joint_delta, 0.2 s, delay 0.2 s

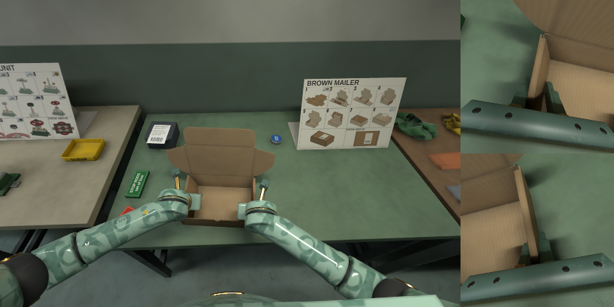R joints 13 16 -51 99 19 -91 87, 404 -97 26, 51 -5 -86, -10 -99 0, 9. L joints 29 29 -66 98 29 -81 84, 447 127 40, 54 -2 -84, -9 -99 -4, 30. Torso joints 438. Base. Camera 112 -3 671, 65 -3 -76, -4 -100 0

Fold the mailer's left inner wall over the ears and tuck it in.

R496503492494472519512521 L499485498492489443506489 B500500500
